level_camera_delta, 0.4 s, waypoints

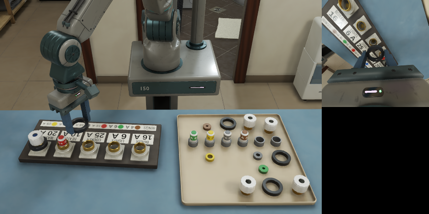R -227 574 630, 0 100 0, -56 -1 -83, 51. Base. Camera 710, -1 64 77, 100 1 0

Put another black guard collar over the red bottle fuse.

R441522506500490501490 B500500500
